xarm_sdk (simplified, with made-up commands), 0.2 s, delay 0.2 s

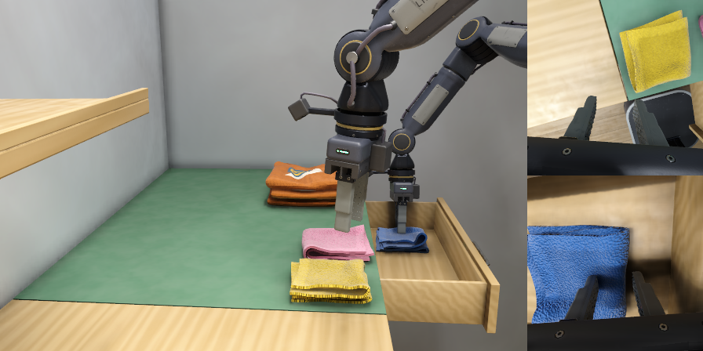R 379 -440 693, -1 19 -98, 1 -98 -19, 40. L 527 209 938, 8 -3 -100, -35 -94 0, 43. Base. Camera 545 964 1192, 13 -96 -25, -99 -13 -2
right.set_servo_cartesian([379.0, -439.8, 692.6, -168.9, 0.3, 0.4])
right.set_gripper_position(309)
left.set_servo_cartesian([526.7, 209.3, 937.7, 179.9, -4.9, -20.7])
left.set_gripper_position(333)
base.move(0.0, 0.0, 0.0)

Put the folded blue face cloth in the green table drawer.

right.set_servo_cartesian([379.6, -440.1, 698.7, -169.7, 0.1, 0.4])
left.set_servo_cartesian([526.8, 209.4, 937.6, 179.8, -5.0, -20.7])
base.move(-0.1, 0.1, 0.0)
